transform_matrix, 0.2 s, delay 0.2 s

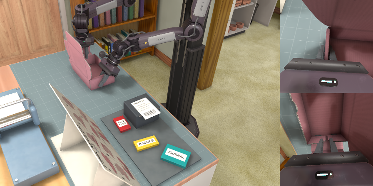R 511 -153 925, 1 -4 -100, 100 3 1, 21. L 523 54 883, 61 3 -79, 3 -100 -1, 14. Base. Camera 974 1058 1711, -44 -64 -63, -84 55 4
right matrix: -0.030 0.999 0.013 0.511 0.999 0.031 -0.039 -0.153 -0.040 0.012 -0.999 0.925; gripper: 0.021
left matrix: 0.788 0.027 0.615 0.523 0.014 -1.000 0.027 0.054 0.615 -0.013 -0.788 0.883; gripper: 0.014
base: 0.000 0.000 0.000

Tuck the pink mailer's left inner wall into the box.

right matrix: -0.026 1.000 0.003 0.512 0.999 0.026 -0.034 -0.154 -0.034 0.002 -0.999 0.910; gripper: 0.022
left matrix: 0.767 0.028 0.641 0.526 0.011 -0.999 0.030 0.053 0.642 -0.016 -0.767 0.882
